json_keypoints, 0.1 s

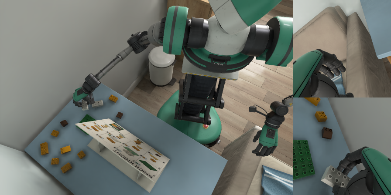R 275 -670 777, 0 -2 -100, 38 -93 2, 25, tips 15 27 124, 24 67 125, 7 67 125, -10 41 57, -21 40 52. L 352 269 814, 16 -3 -99, -98 9 -17, 46, tips 15 -17 124, 21 -77 125, 4 -78 125, -12 -78 122, -27 -80 109. Base. Camera 670 -171 1782, -44 -13 -89, -20 98 -4
{"right": {"points": [275.2, -667.8, 897.3, 266.4, -649.2, 776.9, 283.5, -691.1, 777.7], "thumb": [15.3, 27.0, 123.9], "index": [23.6, 67.3, 125.1], "middle": [6.7, 67.3, 125.1], "ring": [-9.7, 41.0, 57.2], "little": [-21.4, 40.2, 52.0]}, "left": {"points": [332.7, 272.3, 932.4, 320.2, 271.6, 808.7, 384.6, 265.9, 819.6], "thumb": [14.9, -16.8, 124.2], "index": [20.9, -77.2, 125.4], "middle": [4.1, -77.5, 124.9], "ring": [-12.4, -78.2, 121.7], "little": [-27.5, -79.7, 109.3]}, "base": [0.0, 0.0, 0.000]}

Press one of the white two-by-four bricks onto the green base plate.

{"right": {"points": [311.5, -649.4, 894.0, 302.6, -639.4, 773.7, 320.9, -664.0, 774.3], "thumb": [19.5, 62.0, 109.7], "index": [21.3, 48.8, 119.1], "middle": [5.6, 49.5, 117.8], "ring": [-9.8, 41.2, 56.8], "little": [-21.4, 41.2, 51.0]}, "left": {"points": [332.8, 272.2, 932.4, 320.2, 271.4, 808.6, 384.8, 265.8, 819.6], "thumb": [14.8, -16.5, 124.3], "index": [20.9, -77.7, 125.1], "middle": [4.1, -78.1, 125.2], "ring": [-12.4, -78.3, 121.6], "little": [-27.4, -79.7, 109.3]}}
